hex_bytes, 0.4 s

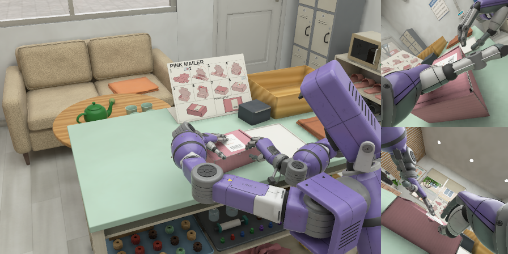R 225 771 1198, -44 57 70, -30 -82 48, 17, tips 15 30 124, 20 63 125, 4 62 125, -12 63 122. L 80 821 1242, 15 97 18, -64 24 -73, 96, tips 122 -1 31, 23 -142 99, 4 -154 101, -16 -145 98. Base. Camera 1679, 0 48 88, 100 1 0

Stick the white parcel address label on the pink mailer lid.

7356E79579E780480CD1C80080080080080080080080080080080080080080080080080080000080080080089578F77D80C82E81C7D383F833800800800
